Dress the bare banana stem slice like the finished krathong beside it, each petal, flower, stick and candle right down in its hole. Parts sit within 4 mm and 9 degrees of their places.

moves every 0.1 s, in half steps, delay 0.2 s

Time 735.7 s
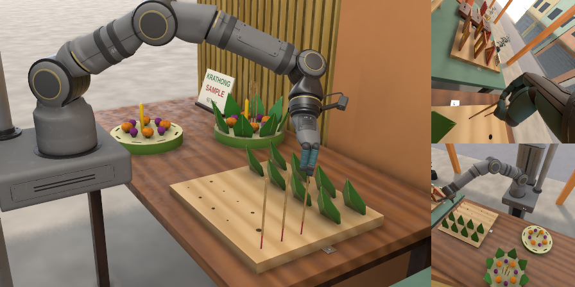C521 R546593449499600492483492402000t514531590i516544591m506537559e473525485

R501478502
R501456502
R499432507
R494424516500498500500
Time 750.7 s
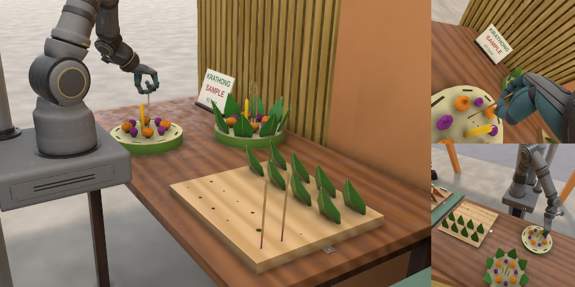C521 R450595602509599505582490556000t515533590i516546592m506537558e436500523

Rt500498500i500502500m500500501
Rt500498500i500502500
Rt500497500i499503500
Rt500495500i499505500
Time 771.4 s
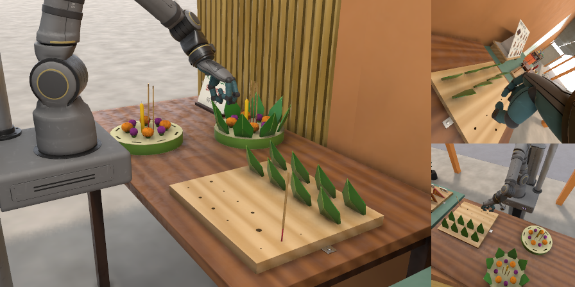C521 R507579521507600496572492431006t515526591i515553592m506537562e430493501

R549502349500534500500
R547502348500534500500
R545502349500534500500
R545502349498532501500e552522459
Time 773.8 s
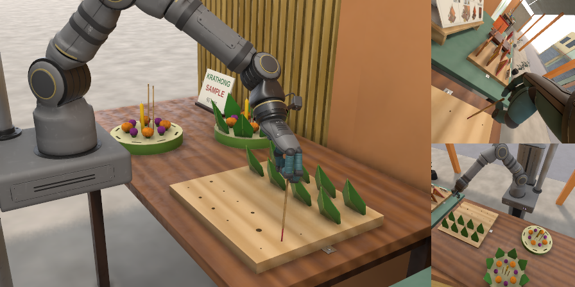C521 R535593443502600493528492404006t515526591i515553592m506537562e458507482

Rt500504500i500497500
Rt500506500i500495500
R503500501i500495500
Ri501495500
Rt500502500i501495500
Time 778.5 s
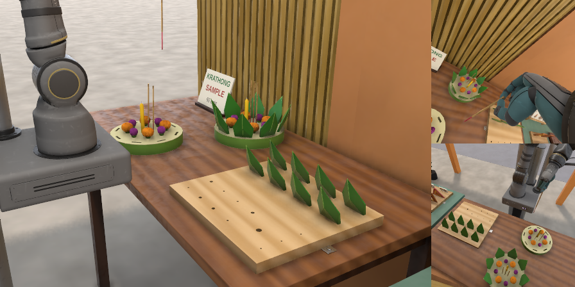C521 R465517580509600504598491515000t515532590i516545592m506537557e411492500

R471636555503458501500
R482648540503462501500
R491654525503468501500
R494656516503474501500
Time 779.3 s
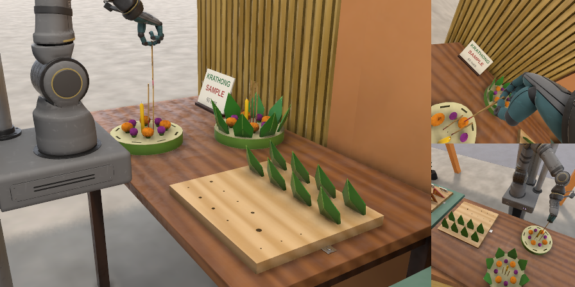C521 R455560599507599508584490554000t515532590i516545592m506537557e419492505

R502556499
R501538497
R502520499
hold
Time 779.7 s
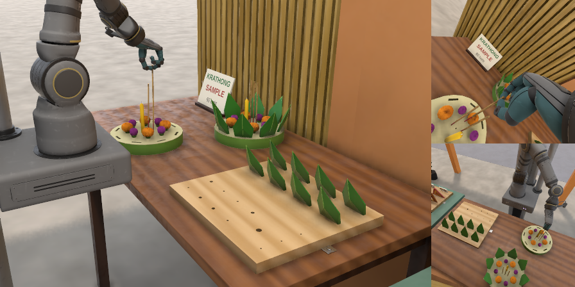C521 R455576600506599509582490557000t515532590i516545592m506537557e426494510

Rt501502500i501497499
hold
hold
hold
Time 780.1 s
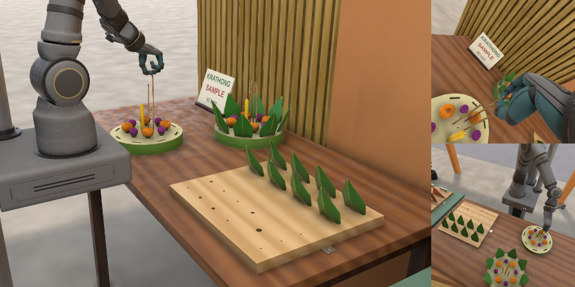C521 R455579600506599509582490557000t515532590i516545592m506537557e427494512

hold
R505498496
hold
hold
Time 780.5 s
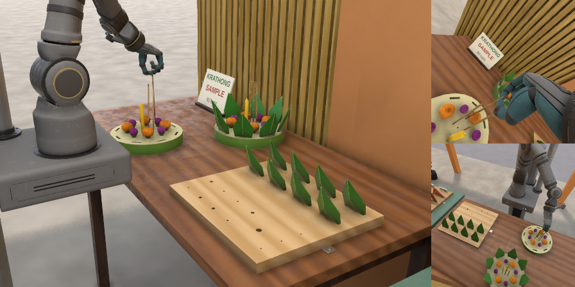C521 R455579600506599509582490557000t515532591i516545592m506537557e427494511

hold
hold
R502488499500492500500
R502478499501484502500
R502470499501472502500
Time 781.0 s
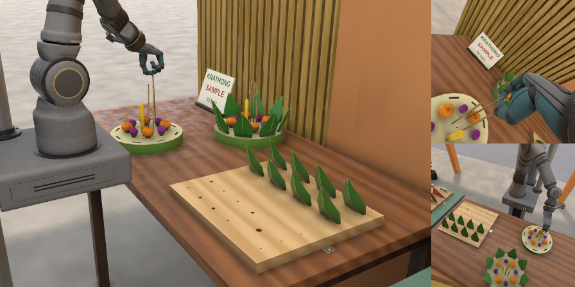C521 R455579599506599509582490557000t515532591i516545592m506537557e427494511

R501472502501466502500
R501482502500468500500
R502492504500474500500
R503508501500484500500
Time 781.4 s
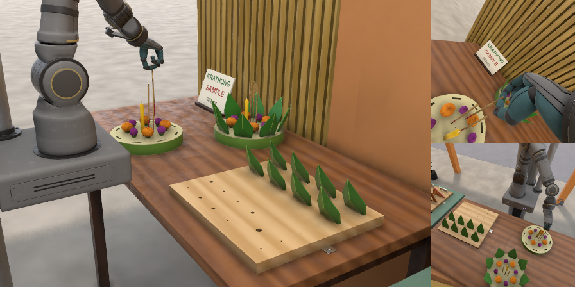C521 R455574600504599510571490569000t515532591i516545592m506537557e424493508

R503516501
R502516499
hold
hold
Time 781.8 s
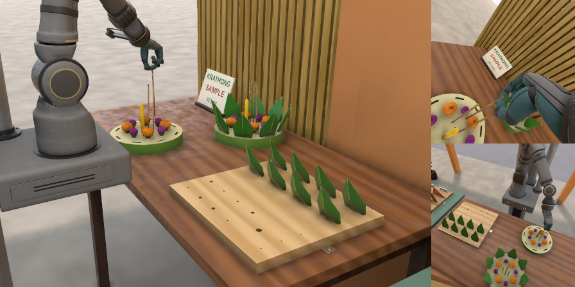C521 R455575600503599510565490576000t515532591i516545592m506537557e423493507

hold
R490510487
R481520475
R481524475
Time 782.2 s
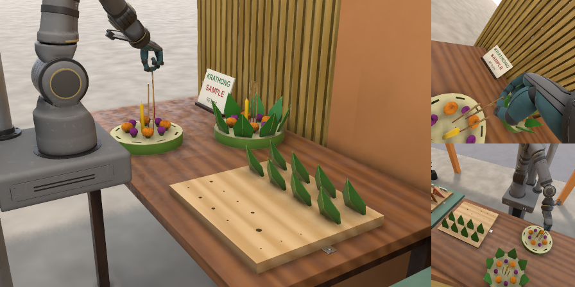C521 R455576600503599510565490576000t515532591i516545592m506537557e424493507

R489520485
R498524496
R502528499
R502526499
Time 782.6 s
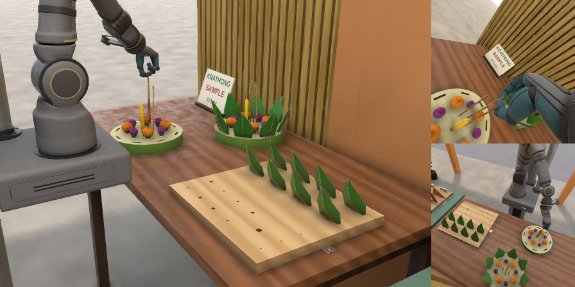C521 R452579597504599510565490576000t515532591i516545592m506537557e422493506

R502516499
hold
hold
hold
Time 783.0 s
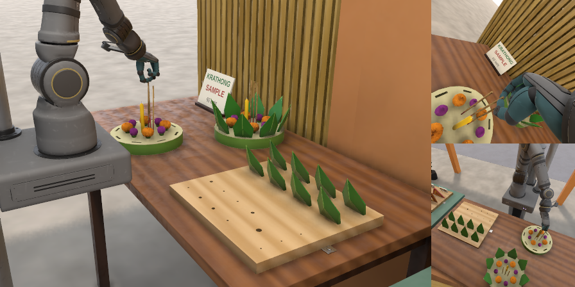C521 R452584597503599510565490576000t515532591i516545592m506537557e425493508

R502500499
R502504499
R502508499
R502510499
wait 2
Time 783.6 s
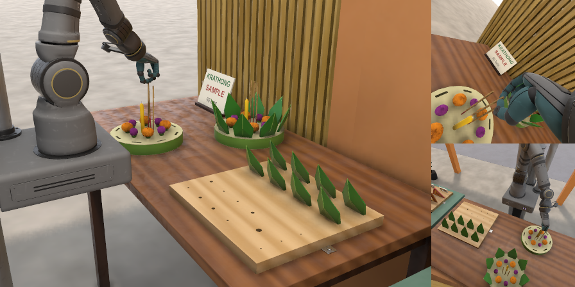C521 R452585597503599510565490576000t515532591i516545592m506537557e425493509

hold
R505510502
R507518506e527508513
R510524509
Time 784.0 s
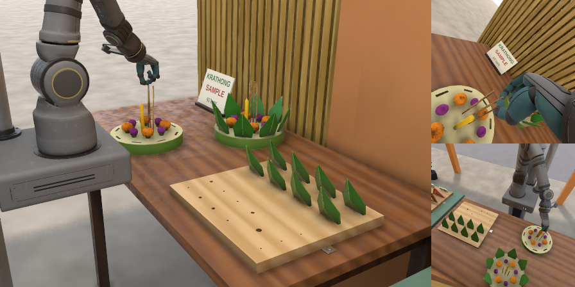C521 R452586597503599510565490576000t515532591i516545592m506537557e426493509

R513520510
hold
R505506502
hold
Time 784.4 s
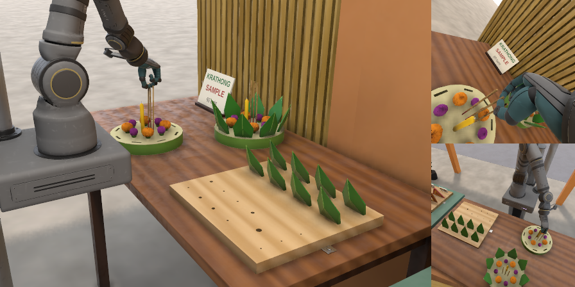C521 R453589598503599510565490576000t515532591i516545592m506537557e431495512

hold
hold
Rt500501499i500499499
Rt499500500i500499500
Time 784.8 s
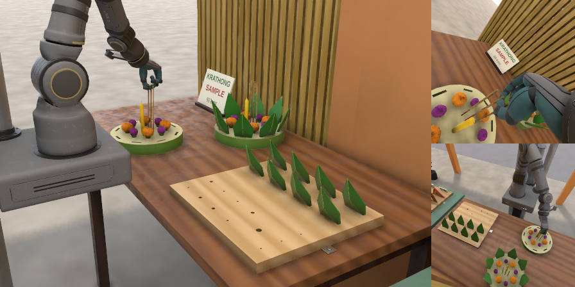C521 R454590599503599510565490576000t515532591i516545592m506537557e432495512

Rt500499500i500501500
Rt500498500i500502500
Rt501497500i500503500
Rt501497500i500503500
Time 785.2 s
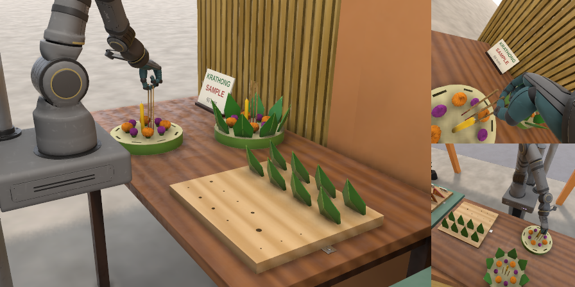C521 R454590599503599510565490576000t515531591i516545592m506537557e432495512

Rt500496500i499506500m500500502
Rm500500503
Rm500500504
hold
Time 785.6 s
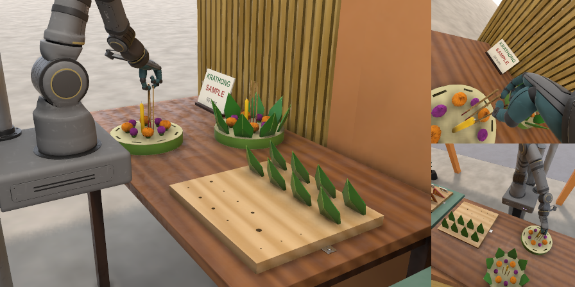C521 R454590599503599510565490576002t516528591i516549592m506537558e432495512

hold
Rm500500501
R502492499
R502480499
R502464499
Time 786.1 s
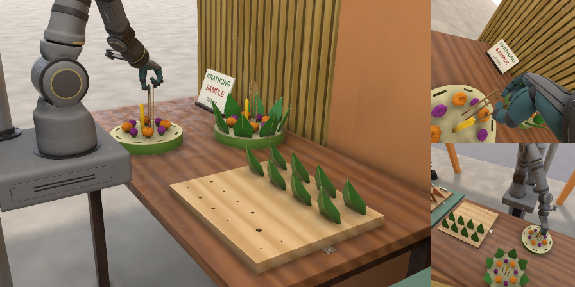C521 R454590599503599510565490576006t515526591i515553592m506537562e432495512

R502448499
R502440499
R500434500
R502440499
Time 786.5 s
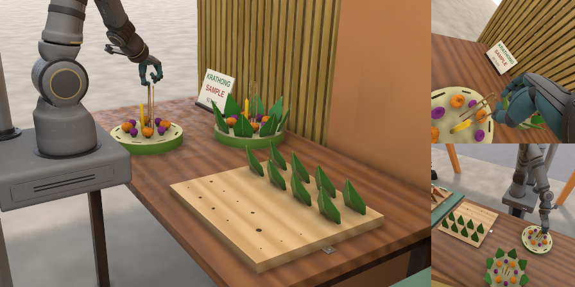C521 R454586599503599510565490576006t515526591i515553592m506536562e428494510

R502448499
R502464499
hold
hold
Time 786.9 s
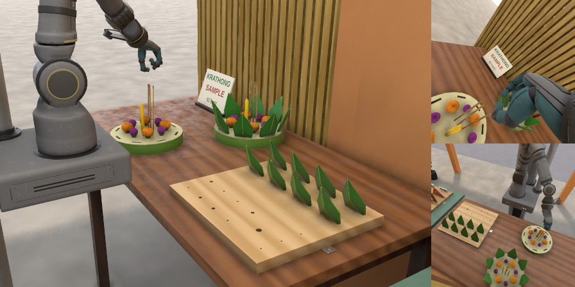C521 R454574599503599510565490576006t515526591i515553592m506536562e421493506

R502498499
hold
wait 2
R499498498500502500500t499495499i499505499
R495500498498508501500t498490500i498511499
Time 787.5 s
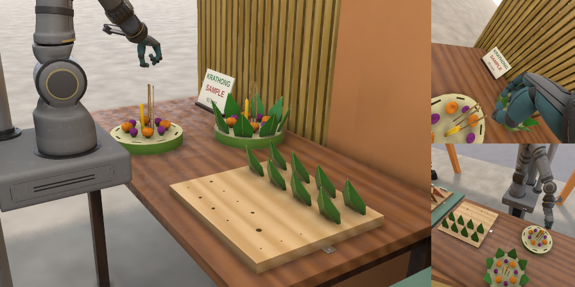C521 R454572599503599510565490576006t515526591i515553592m506536562e420492505

R488514498493518503500t498490501
R485530500489528505500t499493501
R487540499487532505500t500497500
R489540500489532505500t500499499
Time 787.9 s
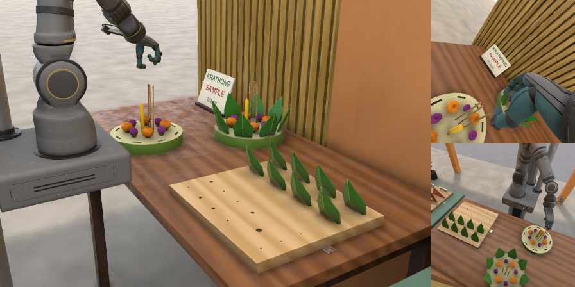C521 R452573598503600508569493572020t513517591i514563591m506536562e420492505

R493534499491524504500
R496528500495516504500
R499518498
hold
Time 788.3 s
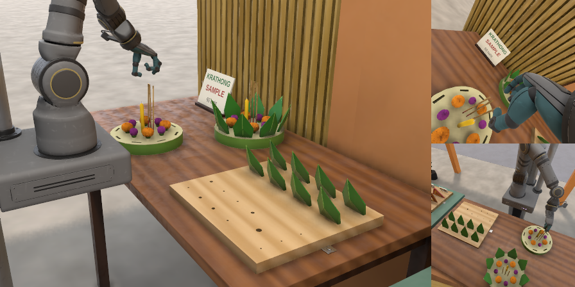C521 R450579598501600501580498560022t513515591i513564591m506536562e429494511

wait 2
R502500499
R502504499
R502508499
R502512499
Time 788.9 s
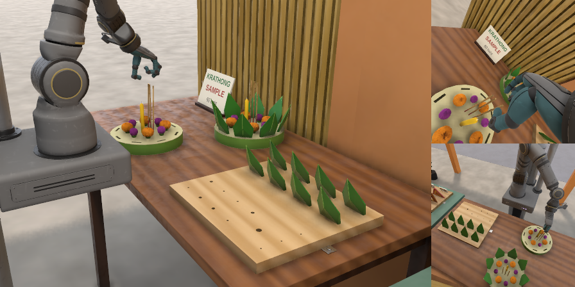C521 R450582598500600500582500557022t513515590i513564591m506536562e431495513

R502514499
R502514499
R502514499
R502512499
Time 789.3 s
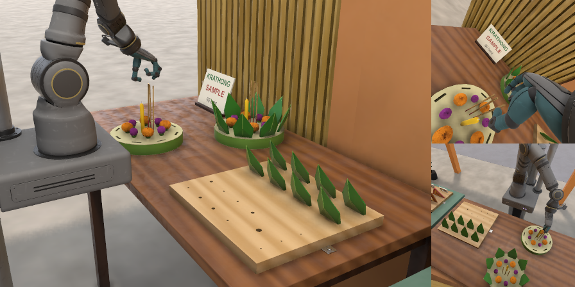C521 R450583598500600500582500557022t513515590i513564591m506536562e432496514

R502514499
R502512499
R502514499
R502512499
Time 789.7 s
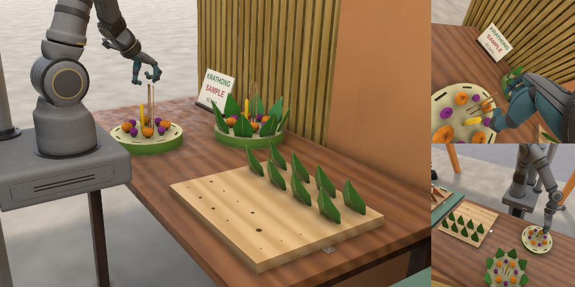C521 R450586598500600500582500557022t513515590i513564591m506536562e433496515

R501514497
R501512497
R501508497
R502504499
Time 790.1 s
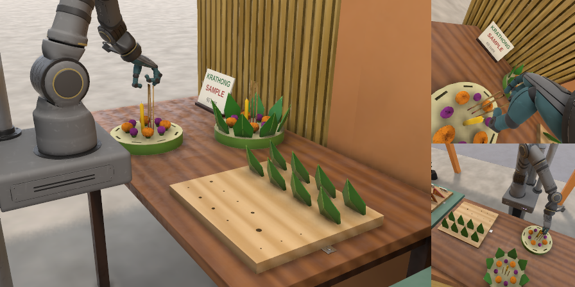C521 R450589598500600500582500557022t513515590i513564591m506536562e434497516

hold
hold
hold
R497498497
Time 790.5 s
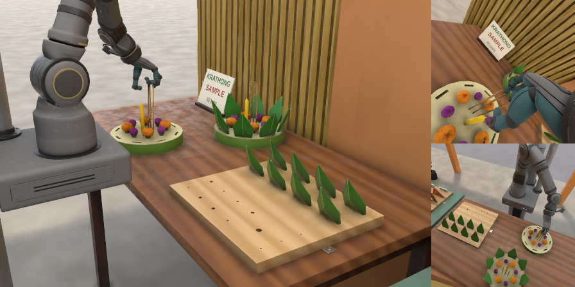C521 R450590598500600500582500557022t513515590i513564591m506536562e434497517

R492498492
R490498491
R492500490
R493500494
R496500495
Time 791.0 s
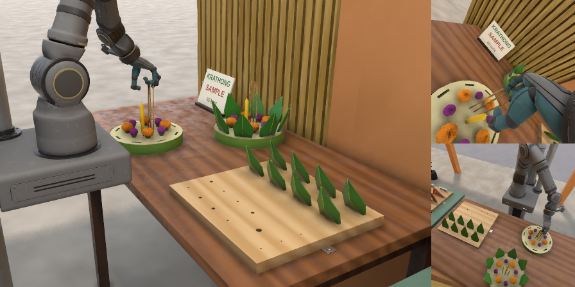C521 R449590598500600500582500557022t513515590i513564591m506536562e433497516

hold
R500498496
R504496500
R508492503
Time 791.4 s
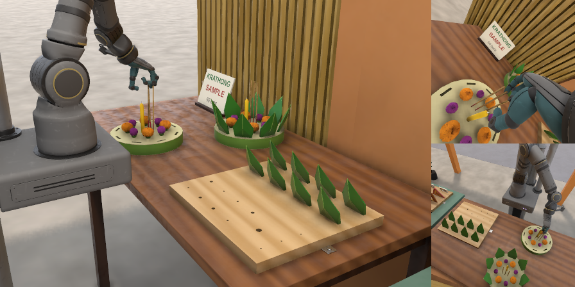C521 R447590597500600500582500557022t513515590i513564591m506536562e433497516

R511478506
R511464506
R508446503
R504442500
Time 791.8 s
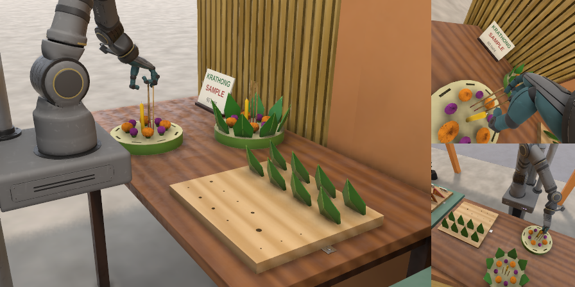C521 R448589597500600500582500557022t513515590i513564591m506536562e433497516

R502456499
hold
hold
hold
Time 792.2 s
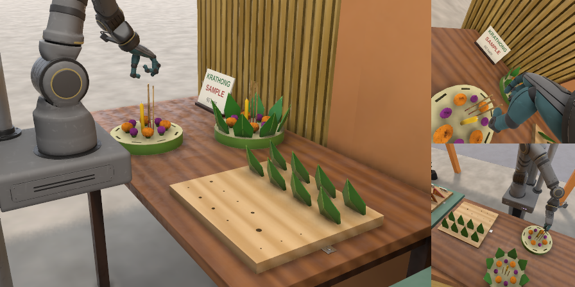C521 R449581598500600501582500557022t513515590i513564591m506536562e429495512

hold
Rt500498503i500503505m499500504
Rt501492510i500511511m499501517
Rt502482513i502519512m498519535
Rt500479510i503521507m498546538
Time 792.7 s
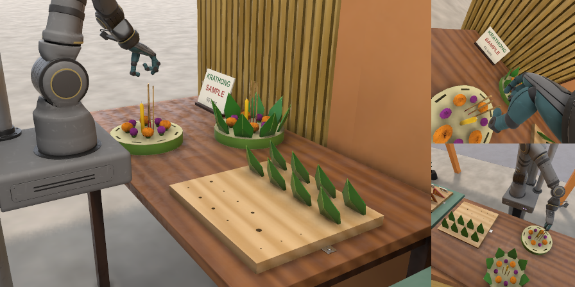C521 R449579598500600500582500557024t513514592i513566594m505536564e429494511

Rt500482504i504513503m499546526
Rt498490500m500536509
Ri502501500m500518500
hold
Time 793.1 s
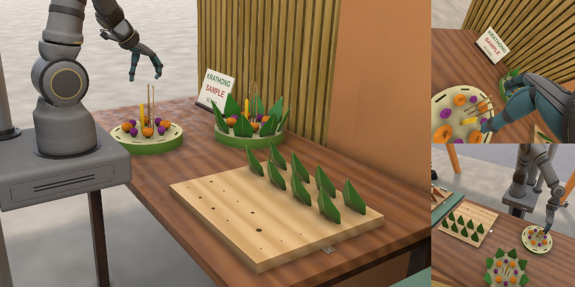C521 R449579598500600500582500557078t514492604i516589604m503578606e429494511

R504496498t499503501i501495501m500497500
R510488494t500509501i500490501m500489500
R520478485t500511501i500485501m500488500
R543478467t500512500i500488500m500488500
